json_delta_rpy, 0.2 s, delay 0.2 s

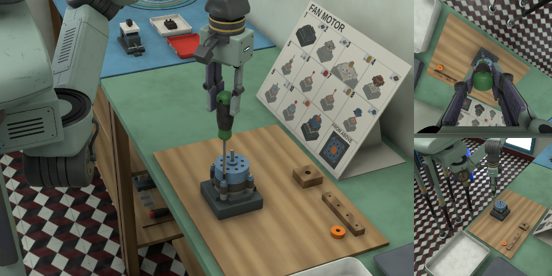R 538 -31 281, -1 0 -100, -53 85 0, 31. Base. Camera 122 -944 864, 32 77 -55, 92 -38 0

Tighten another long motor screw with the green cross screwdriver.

{"arm": {"position": {"x": 1.0, "y": -0.7, "z": 0.0}, "rotation": {"roll": 0.0, "pitch": 0.0, "yaw": 24.8}, "grip": 0.18}}
